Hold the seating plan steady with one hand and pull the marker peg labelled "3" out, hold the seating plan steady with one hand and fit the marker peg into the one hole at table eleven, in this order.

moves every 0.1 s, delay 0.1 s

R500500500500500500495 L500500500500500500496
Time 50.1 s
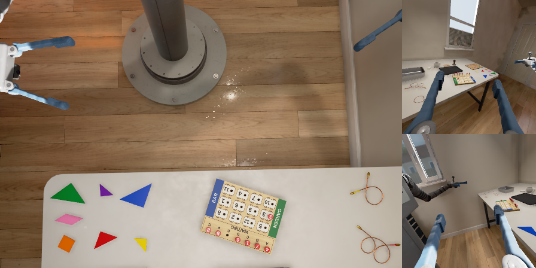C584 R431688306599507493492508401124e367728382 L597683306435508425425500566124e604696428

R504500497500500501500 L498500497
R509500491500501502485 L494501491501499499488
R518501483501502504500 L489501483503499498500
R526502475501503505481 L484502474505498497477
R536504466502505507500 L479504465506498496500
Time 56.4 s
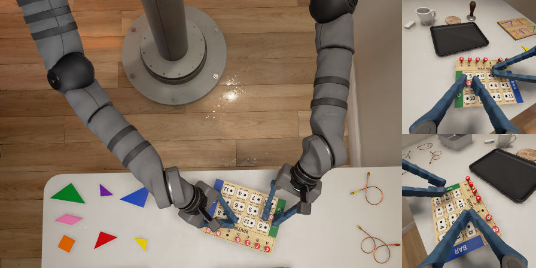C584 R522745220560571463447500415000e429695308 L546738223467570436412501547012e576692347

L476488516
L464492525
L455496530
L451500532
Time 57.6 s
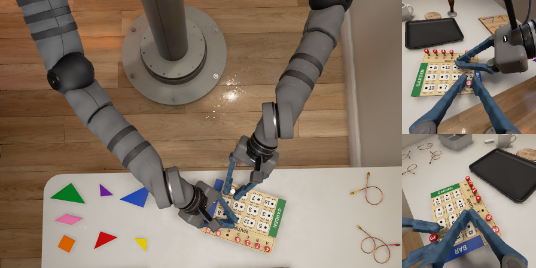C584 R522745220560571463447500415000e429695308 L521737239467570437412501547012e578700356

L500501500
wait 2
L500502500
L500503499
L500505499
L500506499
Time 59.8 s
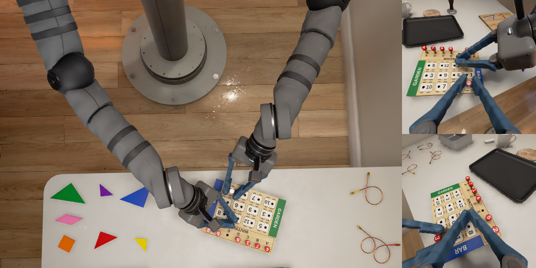C584 R522745220560571463447500415000e429695308 L521741239467570436412501547012e577702356

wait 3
L500502500
L501501500
hold
hold
L500502500
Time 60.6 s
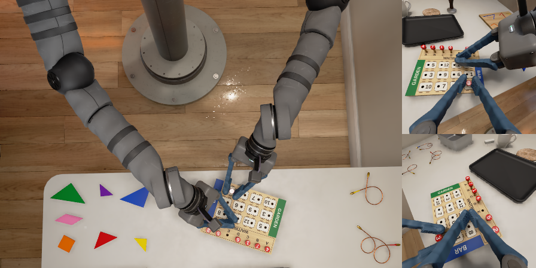C584 R522745220560571463447500415000e429695308 L521742239467570436412500547012e577702357

L500503500
L500504499
L500506499
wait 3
L500503500501500500500
L500500500
hold
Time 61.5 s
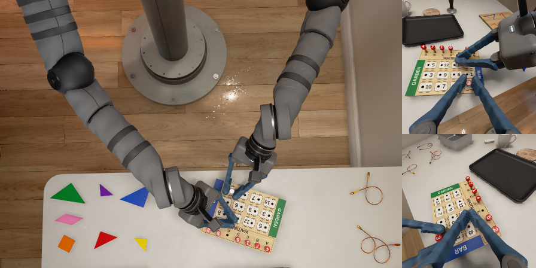C584 R522745220560571463447500415000e429695308 L521742239467570436412500547012e577702357

hold
hold
L500500500500500500512
hold
hold
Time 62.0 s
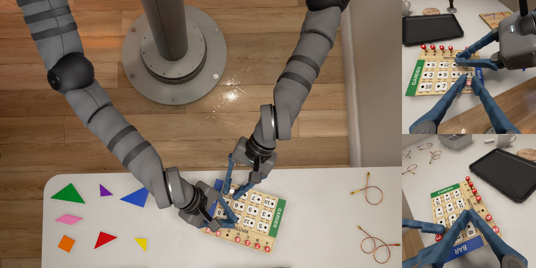C584 R522745220560571463447500415000e429695308 L521742239467570437412500547012e577702356

hold
R499504500 L501498500
R499498500 L501493500
R498490501 L501485501
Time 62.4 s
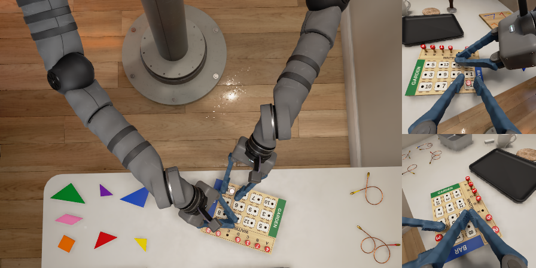C584 R522745220560571463447500415000e429695308 L521742239467570437412500547024e577702356

R496478502 L502475503
R493465504500500500515 L504466507500500500507
R487456508 L507456514
R480450513500500500535 L511450521500500500518
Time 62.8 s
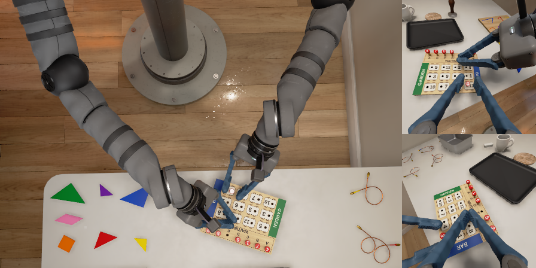C584 R521740221559571462447500415000e426694307 L521736240467570437412500547024e579700356

R472449518e457496494 L516448529e529481514
R466450522500500500521e453496495 L518451535501500500509
R465458523e455497498 L519458536
R467465521501499500500e459496499 L518465534
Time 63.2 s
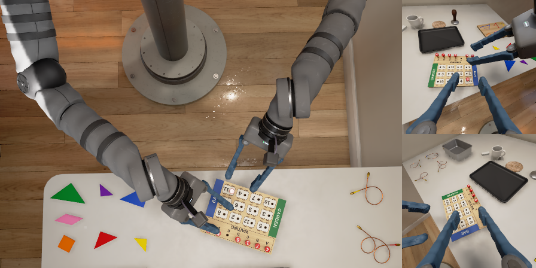C584 R513723226559571462446499416049e413693304 L526718249467570436411501546050e588694360

R473475518 L515474528
R479482514 L512481522
R486489509 L507489514
hold
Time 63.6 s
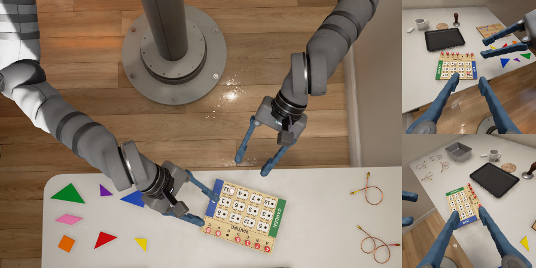C584 R504715232559571462447500415049e402692304 L531710258467570437411500546050e595689366

hold
L500500501
hold
hold
